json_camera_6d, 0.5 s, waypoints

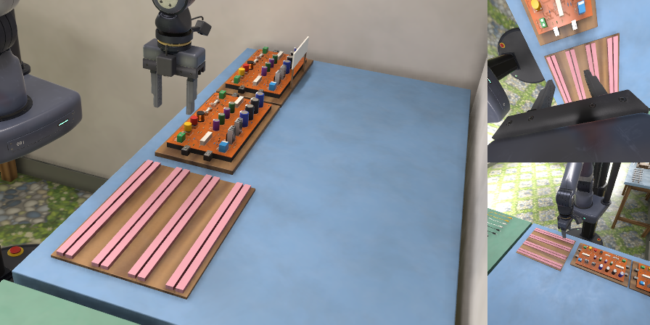R -139 -117 1183, -7 85 52, 94 23 -25, 60. Base. Camera 696, 6 -85 -52
{"arm": {"position": [-0.139, -0.117, 1.183], "rotation": [0.329, -0.477, 0.815, 0.942, 0.227, -0.247], "gripper": 0.060}, "base": [0.000, 0.000, 0.000]}

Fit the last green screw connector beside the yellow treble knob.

{"arm": {"position": [-0.141, -0.081, 1.126], "rotation": [0.327, -0.472, 0.819, 0.942, 0.227, -0.246], "gripper": 0.060}, "base": [0.000, 0.000, 0.000]}
